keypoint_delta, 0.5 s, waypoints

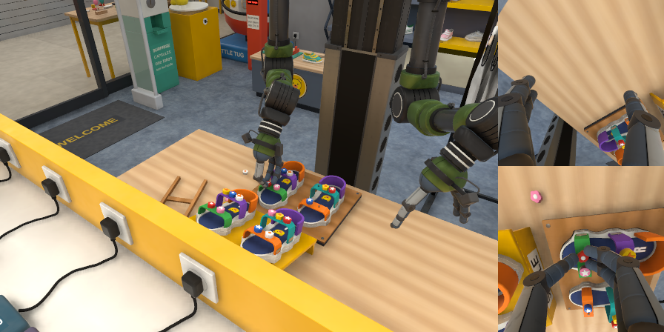R 33 619 810, 1 100 -1, 60 0 80, 8, tips 0 -12 145, 12 13 146, -12 13 147. L 373 556 580, 0 100 0, -99 0 -14, 126, tips 0 75 146, 12 -74 146, -12 -74 146. Base. Camera 691, -2 57 82, 100 3 0

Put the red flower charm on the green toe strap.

R500499500497500496502500504t500497500i500503500m500503500 L500500500t500500500m500500500 B500500500
